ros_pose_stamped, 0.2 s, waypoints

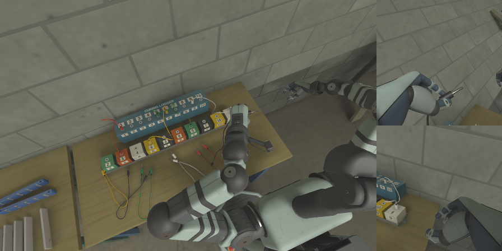R 506 -306 1074, 7 57 -82, 99 -14 -1, 15, tips 13 20 104, 12 59 106, 6 36 62, -8 34 55. L 384 49 1321, 35 -52 -78, -82 23 -52, 3, tips 15 -28 104, 14 -49 106, 6 -38 53, -9 -36 47. Base. Camera 116 325 1915, 45 -12 -89, -37 -93 -6
right_pose: {position: {x: 0.5057, y: -0.3055, z: 1.0741}, orientation: {x: -0.719, y: -0.626, z: -0.226, w: 0.201}}
right_gripper: {position: 0.0153}
right_thumb: {thumb_x: 0.0125, thumb_y: 0.0198, thumb_z: 0.1044}
right_index: {index_x: 0.0125, index_y: 0.0593, index_z: 0.1055}
right_middle: {middle_x: 0.0056, middle_y: 0.0361, middle_z: 0.0618}
right_ring: {ring_x: -0.0084, ring_y: 0.0339, ring_z: 0.0553}
left_pose: {position: {x: 0.3836, y: 0.0486, z: 1.3213}, orientation: {x: -0.526, y: 0.783, z: -0.331, w: 0.001}}
left_gripper: {position: 0.0029}
left_thumb: {thumb_x: 0.0152, thumb_y: -0.0278, thumb_z: 0.1044}
left_index: {index_x: 0.0137, index_y: -0.0491, index_z: 0.1056}
left_middle: {middle_x: 0.0058, middle_y: -0.0376, middle_z: 0.0530}
left_ring: {ring_x: -0.0091, ring_y: -0.0360, ring_z: 0.0467}
base: {forward: 0.0000, left: 0.0000, turn_left: 0.000}

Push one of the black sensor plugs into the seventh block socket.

right_pose: {position: {x: 0.5054, y: -0.3061, z: 1.0741}, orientation: {x: -0.719, y: -0.626, z: -0.226, w: 0.202}}
right_gripper: {position: 0.0151}
right_thumb: {thumb_x: 0.0125, thumb_y: 0.0192, thumb_z: 0.1048}
right_index: {index_x: 0.0124, index_y: 0.0590, index_z: 0.1055}
right_middle: {middle_x: 0.0056, middle_y: 0.0362, middle_z: 0.0620}
right_ring: {ring_x: -0.0084, ring_y: 0.0342, ring_z: 0.0551}
left_pose: {position: {x: 0.3789, y: 0.0053, z: 1.3257}, orientation: {x: -0.512, y: 0.795, z: -0.322, w: 0.039}}
left_gripper: {position: 0.0000}
left_thumb: {thumb_x: 0.0160, thumb_y: -0.0390, thumb_z: 0.1007}
left_index: {index_x: 0.0152, index_y: -0.0378, index_z: 0.1016}
left_middle: {middle_x: 0.0058, middle_y: -0.0376, middle_z: 0.0528}
